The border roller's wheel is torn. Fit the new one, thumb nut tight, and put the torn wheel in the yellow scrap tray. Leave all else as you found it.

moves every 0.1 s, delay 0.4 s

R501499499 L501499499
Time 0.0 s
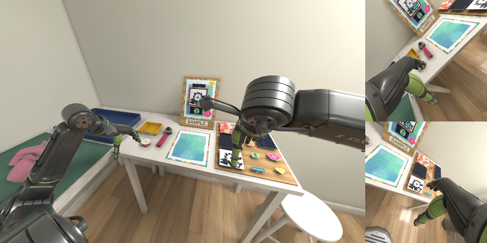C531 R542568320500600500547500588096t515488623i521606624m504606625r487607622l472604602e598529262 L441593348500600499454499411096t515512623i521394624m504394625r487393622l472396602e393597290

hold
Li501500500r500511501l500502501
Li502500500m501500500r500542494l502524507
R500499499 Li502500500m502500500r502563467l506554496
Lr503551448l507561468
Lr502523457l505538455
Ll501511465
Ll500500486
Lr500500498l501500497
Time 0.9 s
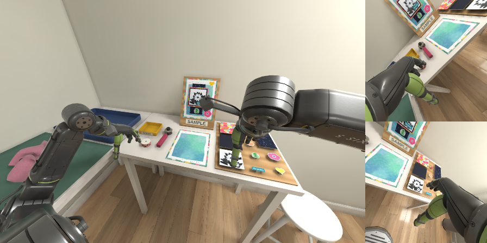C531 R542568320500600500547500588096t515488623i521606624m504606625r487607622l472604602e598529262 L441593348500600499454499411096t515512623i523395624m505394625r488438613l474423609e393597290

Lr500500498l501500498
Ri501500500r500489501l500498501 Lr500500498
Ri502500500m501500500r500458494l502476507 Lr500500498l500500498
Ri502500500m502500500r502437467l506446496 Lr500500498
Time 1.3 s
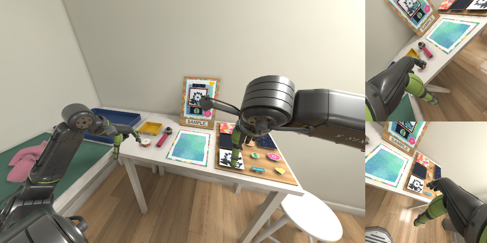C531 R542568320500600500547500588096t515488623i521606624m504606625r487607622l472604602e598529263 L441593348500600499454499411096t515512623i523394624m506394625r490461570l478462563e393597290

Rm502500500r503450448l507439468 Ll500500499
Rr502477457l505462455 Lr500499499l500499499
Rl501489465 Lr500499499
Rl500500486
Rr500500498l500501494
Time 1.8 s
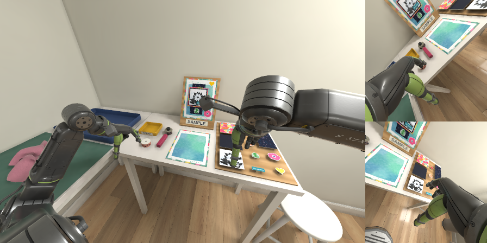C531 R542568320500600500547500588096t515488623i523605624m505606625r488562613l474577609e598529263 L441593348500600499454499411096t515512623i523394624m506394625r490461568l479462561e393597290

Rr500500498 B503502502
Rr500500498 B510507506
Rr500500498 B520514511
B530520517
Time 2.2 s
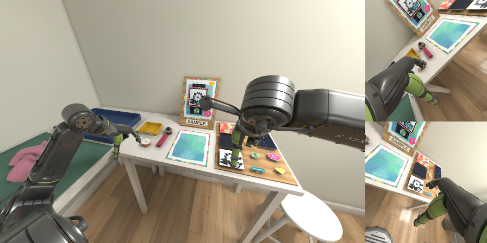C531 R542568320500600500547500588096t515488623i523606624m506606625r490539571l478538563e598529263 L441593348500600499454499411096t515512623i523394624m506394625r490460566l479461560e393597290

Rr500500498 B538526521
Rr500501499 B545531525
Rr500501499 B549534528
B552536530
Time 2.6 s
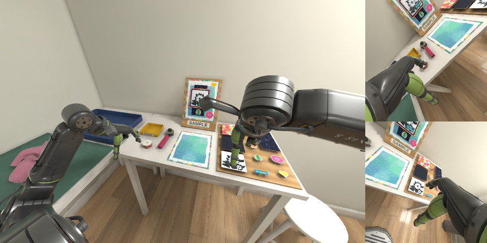C531 R542567321500600500547499588096t515488623i523606624m506606625r490539568l478539560e598529265 L441592348500600500454500411096t515512623i523394624m506394625r490460566l479461560e392598292

L500499499 B552536530
B551536530
B548533528
B543529524
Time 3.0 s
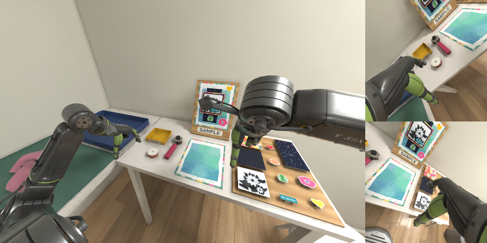C531 R542568321500600500547500588096t515488623i523606624m506606625r490540567l478539560e598529263 L441593348500600499454499411096t515512623i523394624m506394625r490460566l479461560e392598291

B536525520
B528519516
B519513511
B509506506
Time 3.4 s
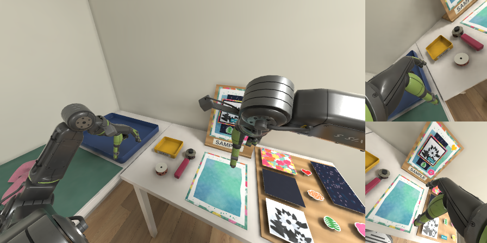C531 R542568320501600500547500588096t515488623i523606624m506606625r490540566l478539560e598529262 L441593347500600499454499411096t515512623i523394624m506394625r490460566l479461560e393598290

hold
hold
hold
hold
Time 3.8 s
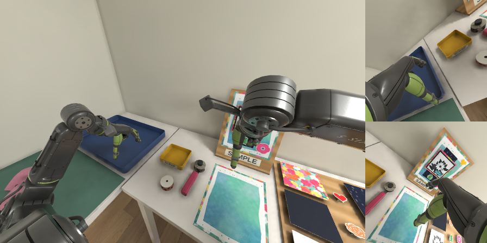C531 R542568319501600499547500588096t515488623i523606624m506606625r490540566l478539560e598529261 L441593347500600499454499411096t515512623i523394624m506394625r490460566l479461560e393597289

hold
hold
hold
hold
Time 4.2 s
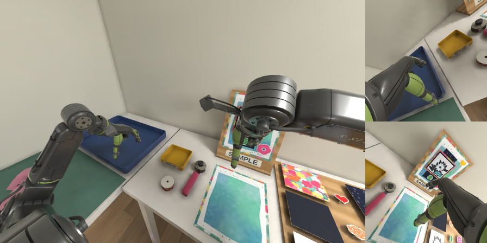C531 R543567320500600500547500588096t515488623i523606624m506606625r490540566l478539560e598529263 L441593348500600499454499411096t515512623i523394624m506394625r490460566l479461560e393598291

R499499498500499500500t500508501i500489501m500492500 L503498499500501500500t500492501i500511501m500508500
R497499499500497499500t500512501i500485501m500488500 L506499499500504500500t500488501i500515501m500512500e495493498
R493500499501493497500t500513501i501487500m500488500 L515499499500510500500t500487501i501513500m500512500e492485500
R488501497502488495500t500512500i501489500m500488500 L525499498500517500500t500488500i501511500m500512500e494484505
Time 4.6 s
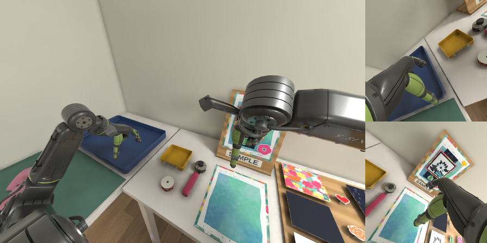C531 R542568320500600500547500588096t515488623i523606624m506606625r490540566l478539560e598529262 L441593348500600499454499411096t515512623i523394624m506394625r490460566l479461560e393597290

R481505496502482493500t500513500i500488500m500488500 L536500498501526500500t500487500i500512500m500512500
R477509496502478492500t500512500i500488500m500488500 L544500498501532500500t500487500i500512500m500512500e500479518
R480512496502479493500t500512500i500495500m500488500 L541501498500529500500t500488500i500505500m500512500e501477519
R484512496502482494500t500504500i500495500m500495500 L534501499500524499500t500496500i500505500m500505500e501476516
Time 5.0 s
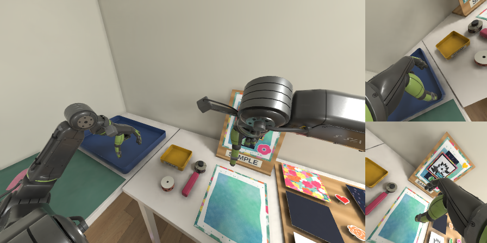C531 R541568320502600500544499590083t515497624i523593625m506597625r490540566l478539560e597529263 L443593348500600499450499414082t515503624i523407625m506403625r490460566l479461560e391594290

R485512496502485495500t500503500m500495500 L531501499501522499500t500498500m500505500e502477515
R485512496502485495500t500498500i500499500m500499500 L529501499501521499500t500502500i500501500m500501500e510489519
R485513496501485495500t500509499i500496500m500494499r500500499l501500499 L529501499500521499500t500490499i500504500m500506499r500500499l500500499e524516525
R485513497501485495500t500503500i500499500m500499500 L531502499500522499500t500497500i500501500m500501500l501500500e535527529
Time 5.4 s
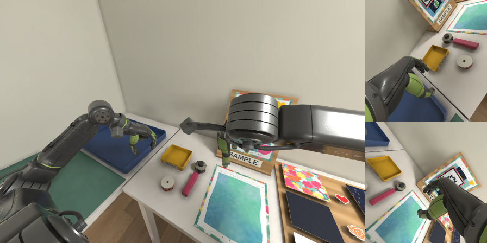C531 R532571319513599506513493599051t515514624i524578625m506580625r490540566l478539560e595529265 L461594347499600499417498444050t515486624i524422625m506420625r490460566l479461560e390584297

R484514497502484494500t501512498i499493499m500494498r500500499 L533503499500523499500t501488498i499507499m500506498r500500499l500500499
R481518495503480493500t500498500i500501500m500501500r500500501 L539503498500528500500t500502500i500499500m500499500r500500501l501500500
R476523494503475492500 L548503497501534500500
R474524494503473491500 L553503497501538499500l500500501
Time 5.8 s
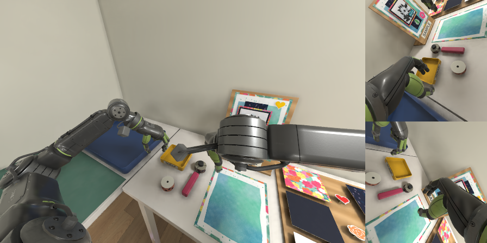C531 R525577319520597512489490599044t515517624i524576625m506576625r490540566l479539560e593532268 L474595347499600499403499474044t515483624i524424625m506424625r490460566l478461560e396580307

R473525493503472490500 L554504497500539499500e561496529
R475525494503474490500 L550504497500537500500e554485524
R477525494503475491500r500500499 L545503497501535500500r500500499e549479519
R482524495502479493500 L536503498501529499500e539479513
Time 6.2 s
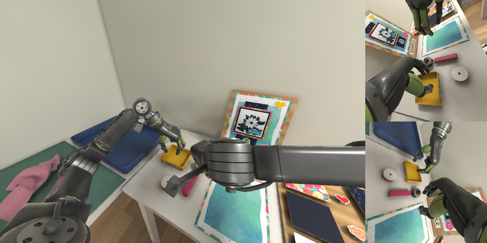C531 R518584318525595520464490593036t515522624i523573625m506573624r490540566l479539559e591535271 L488597347499600499401500510035t515477624i523427625m506427624r490460566l479461559e417589321

R488522496501485495500 L525503498501521499500e526479509
R493519497501491497500 L514503498501513499500e514486505
R497515498501495499500 L506502499500506499500e505493502
R499509498 L501501499500502500500
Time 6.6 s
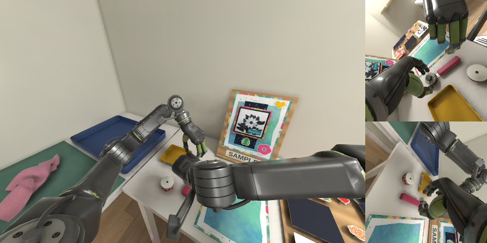C531 R505597316528589537425496566041t515519624i524575625m506575625r490540566l479539559e585539275 L513599346499600499427500568041t515481624i524425625m506425625r490460567l478461560e442584332

R500504499 L500500499
R501500499
hold
hold
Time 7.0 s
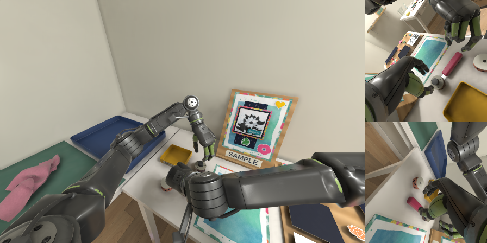C531 R501606316527587542415500553041t515519624i524575625m506575625r490540566l479539559e583544277 L520601346500600500444500583041t515481624i524425625m506425625r490460566l478461560e449577334

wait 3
R501498498 L500498498
hold
L501498498
hold
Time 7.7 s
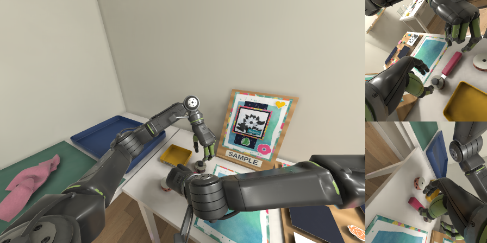C531 R502607316526587542415500553041t515519624i524575625m506575625r490540566l479539559e583544277 L520601346500600500444500583041t515481624i524425625m506425625r490460566l478461560e449577334

hold
R502501501 L501501499
R503503504 L501504499
R505508507 L502508499
R506512509 L502512499t500497500i500503500m500503500
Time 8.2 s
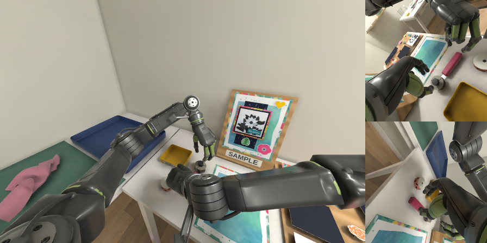C531 R502607315526587542415500553041t515519624i524575625m506575625r490540566l479539559e583544277 L520601345500600500444500583041t515481624i524425625m506425625r490460566l478461560e449577334

R506514508500501500500t500506500i500497500m500498500 L502514499t500494500m500502500l500500499
R504514505t500504500i500495500m500496500 L502514499t500497500i500503500m500503500
R502514502t500504500i500495500m500496500 L501514498t500493499i500504499m500503499
R500513499t500503500i500495500m500496500 L500514498t500499500i500502500m500503500l501500500
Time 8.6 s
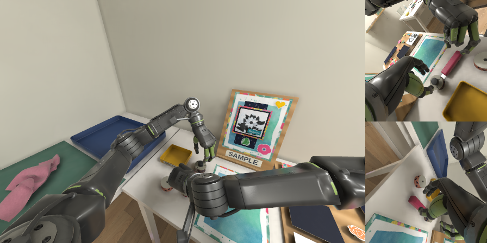C531 R503610318526587542415500553041t515519624i524575625m506575625r490540566l479539559e584546277 L521604346500600500444500583041t515481624i524425625m506425625r490460566l478461560e449578334

R500510498t500503500i500495500m500496500 L500510499t500495500i500503500
R500505499t500503500i500495500m500496500 L500505499t500502501i500500501
Rt500503500i500495500m500496500 L501503499t500493499i500503500m500503500r500500499l500500499
Rt500503500i500495500m500496500 L501504499t500503500i500499500m501500500r500500501l500501500
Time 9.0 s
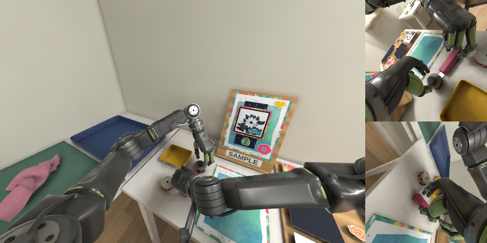C531 R505616321527587542416500554033t515523624i524570625m506571625r490540566l479539559e584550277 L521610345500600500444500583030t515475624i524430625m506429624r490460566l478461559e449581333

Rt500499500i500499500m500496500 L500504499r500500501
Rm500496500 L500504499l500500501
Rm500496500
Rt500507499i499495499m500499499
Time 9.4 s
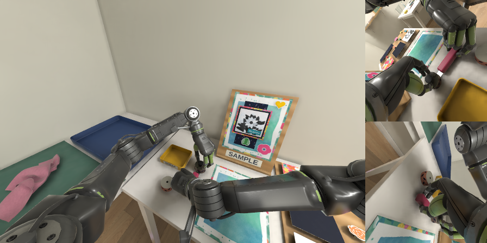C531 R504619321527587542416500554025t515526624i524565626m506567625r490540566l479539559e584553278 L521613345500600500444500583027t515473624i524431626m506431625r490460566l479461559e449583333

R501500499t501517496i499491498m500496498r500501498l500500498
Rt502525493i498488496m500492496r500500497
Rt502524492m500491496r500500497l501500497
Rt502524493i498487496m500490496r500500497 L500498498t500501501
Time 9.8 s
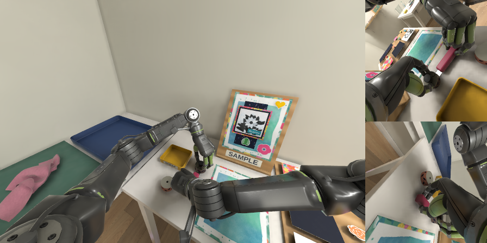C531 R504618321527587542416500554025t515524624i524564626m506563625r490540566l479539559e584553278 L521615346500600500444500583030t515475624i524431625m507431625r490460566l478461560e449584333

R500499499r500500497l501501498 L500496497
Rm499490496r500500497l500500498 L501496497
Rr500500497l500500498 L501498498
hold
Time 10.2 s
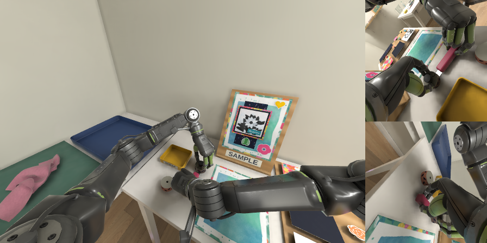C531 R505619321527587542416500554021t515527624i523562625m506563625r490540563l479539557e584553278 L521615346500600500444500583030t515476624i524431625m507431625r490460566l478461560e449584333

Rr500501497l500501498 Lt500493499i500505500m500504500
hold
Lt500494500i500505500m500504501
Rt503523492r500501499l500501499 Lt500501500i500505500m500504500
Li500505500m500505500
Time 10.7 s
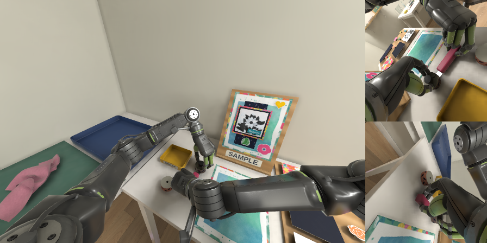C531 R505619321527587542416500554021t515527624i523562626m506563625r490540559l479539554e584553278 L521614345500600500444500583031t515477625i524430625m507431625r490460566l478461560e449584332

Lt500495498i500502499m499502499
Rr499501499l500501499 Lt501483495i499505498m499504498r500500497l501500498
Lt502473492i498509497m499508496l501500497
Lt503473491i498512496m500511495r500500497
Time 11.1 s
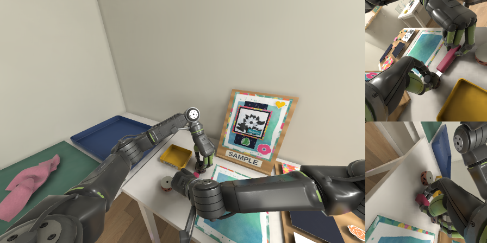C531 R505619320527587542416500554021t515527624i523562626m506563625r490541557l479541552e584553278 L521614345500600500444500583022t515472625i524436626m507435626r490460566l478461560e449584332

Lm500512495r500500497l501500497
Li498514495r500500497
Lr500500497l500500498
Lr500500497l500500498
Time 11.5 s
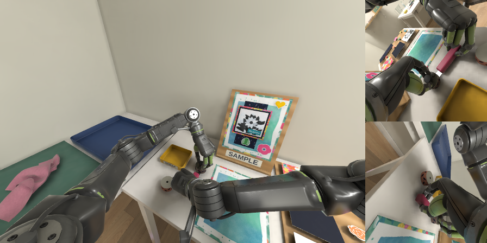C531 R505619320527587542416500554021t515527624i523563626m506563625r490542556l478542551e584553278 L521614345500600500444500583018t515469624i524437625m506436625r490460564l479461558e449584332

hold
L500499499501495500500r500499497l500499498
L500499499500489500500
L500498499500487500500
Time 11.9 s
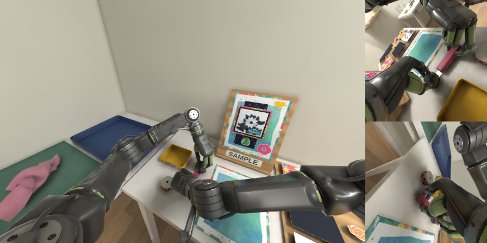C531 R505619320527587542416500554021t515527624i523563626m506563625r490542556l478542551e584553278 L521614345500600500444500583017t515469624i524437625m506436625r490460561l479461555e449584332

L500498499500487500500r500499499l500499499
L501498499500487500500
L501499499500487499500e487499498
L501499499501487499500t508476491i497511496m499513494r499499499l500499499
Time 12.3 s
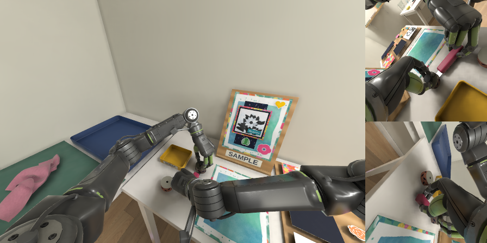C531 R505619320527587542416500554021t515527624i523563626m506563625r490542556l478542551e584553278 L521614345500600500438500578017t514469624i524437625m506436625r490460558l479460553e446584332

L500498499500486500500
L501498499500486500500
L501498499500486500500t511475491r500499499
L501499499500486500500
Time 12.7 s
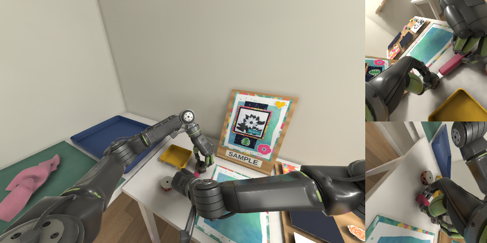C531 R505619321527587542416500554021t515527624i523562626m506562625r490542556l478542551e584553278 L521614345500600500425500567017t511469624i524439625m507436625r490459557l478459552e441585331

L501498499500487500500t513475490
L501498499500487500500
L500499499501486500500
L500499499501486500500
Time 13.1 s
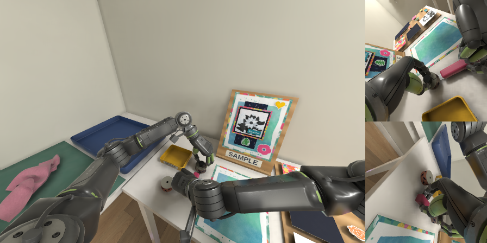C531 R505619321527587542416500554021t515527624i523562626m506562625r490542556l478542551e584553278 L521614345500600500412500548017t509469624i524439625m506436625r490458556l478458551e436586330

L500499499500487500500t505476491i498514495m500511495
L500499498500487500500
L501498498500488500500t500476491i498515495m500510496
L500498498500493500500
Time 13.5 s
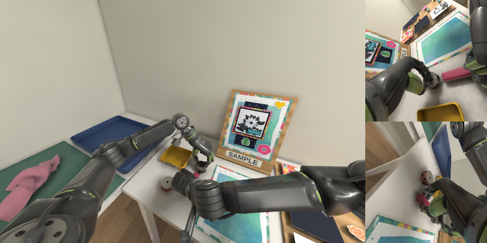C531 R505619321527587542416500554021t515527624i523562626m506562625r490542556l478542551e584553278 L522614345500600500404500529017t516469624i524437625m506437625r490457556l478458551e433586329

L500499499500497500500
Rt501523493i499486495m500491496r500501500
hold
L500499498500499500500t500478492i497514496m500510496
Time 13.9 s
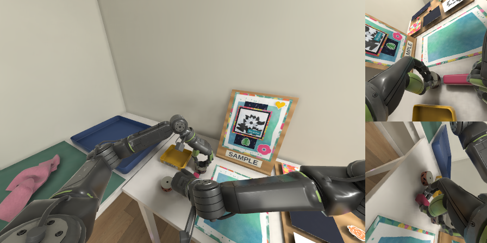C531 R505619320527587542416500554021t515527624i523562626m506562625r490542556l478542551e584553278 L522614345500600500400500510017t519469624i524436625m506438624r490457556l478458551e430586328

L500499498500493500500t499481494i498512496m500508497
L500499499500484500500t499483494m500507497
L500499499500473500500t500483495i498511497
L500499499500465500500t501484495i498509497m500506497
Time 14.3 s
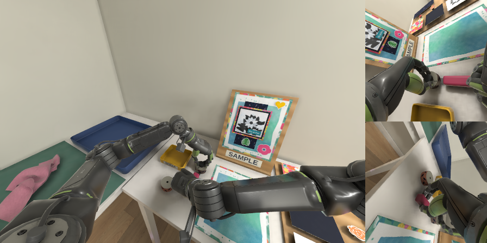C531 R505619321527587542416500554021t515527624i524562626m506562625r490543556l478542551e584553278 L522614345500600500400500507017t518469624i524436625m506438625r490457556l478458551e429586328

L501499499500457500500t502485496m500506498
L501499499500452501500i498508498
L501499498500449500500t503485496
L501500498500449500500i498507498
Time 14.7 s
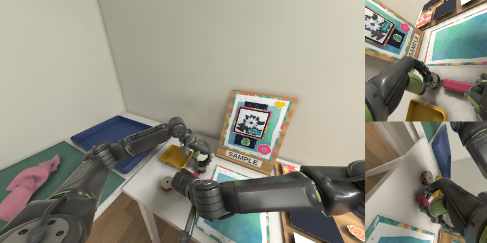C531 R505619321527587542416500554021t515526624i525562626m507562625r490543556l478542551e584553278 L521614345500600500401500483017t515470624i524437625m506437625r490457556l478458551e427586327

L501500499500449500500
L501500499500450501500t503486496e545497509
Rt503524493m499492497 L502500498499455501500m500506498e536473515
L502499498499461501500e529447518
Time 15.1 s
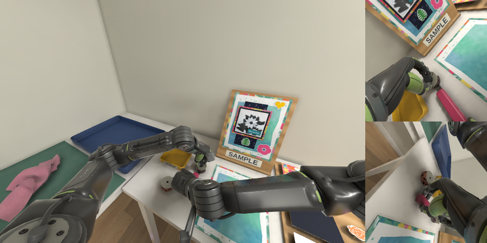C531 R505619321527587542416500554021t515526624i525562626m507562625r490543556l478542551e585553278 L521614345500600500435500424018t514470624i524437625m506437625r490457556l478458551e432589328

L500499498500464501500e525438515
L499499499500465501500e526446508
L499499499500470500500t502491498i499505499m500504499e523458503
L500499499t500498500i500501500m500501500
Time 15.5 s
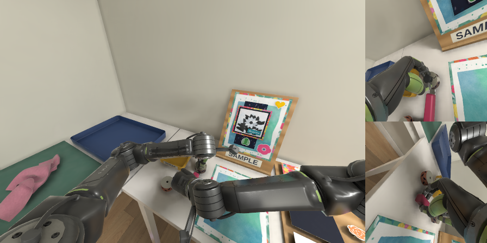C531 R505619321527587542416500554021t515526624i525562626m506562624r490543556l478542551e584553278 L522614345501600500502500400018t514470624i523437625m506437625r490457556l478458551e449586332

L500498499500502500500t500502500i500499500m500498500e499486501
L500499499499517500500t500503500i500497500m500496500e490476500
L501499499500529500500t500506500i500494500m500493500r500500501l500500501e479475500
L500499499500540500500t500511500i500488500m500488500r500500503l501502503
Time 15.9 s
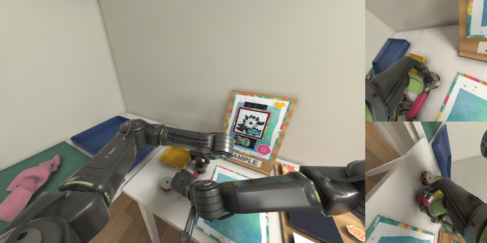C531 R504619321527587542416500554021t516526624i525562626m506562625r490543556l478542551e584553278 L521615345500600500550500413018t514470624i523437625m507436625r490457556l478458551e459563336

L500498499500547500500t501508500i500491500m500492500r500503505l501503504
L500498499500550500500i500496500m500496500r500502506l500501503
L500498500501550500500r500501503l500500502
L500498500501550499500r500500502l500500502
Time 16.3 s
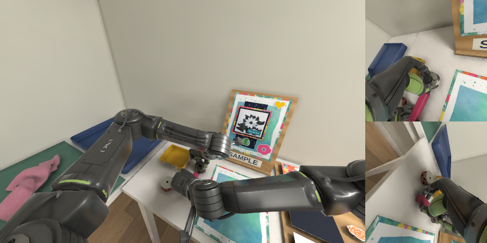C531 R504619321527587542416500554021t515526624i525562626m506562625r490543556l478542551e584553278 L521614345500600500531500405026t514474624i524433626m507432626r490457556l478458551e455554336

L500498499500549499500r500500502
L501498500500544499500l500500502e475498491
L501498500500540499500r500500502
L501498500501538499500r500500502l501500502
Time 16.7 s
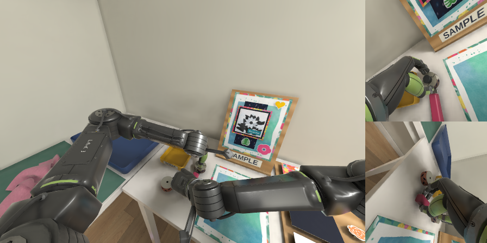C531 R505619321527587542416500554021t515526624i525562626m506562625r490543556l478542551e584553278 L521614345499600500459499409042t515481624i524425626m507424626r490460562l478460555e436554334

L500499500501536499500r500500502
L500499500501535500500
L500498499501538500500l500500501
L501499498500541500500
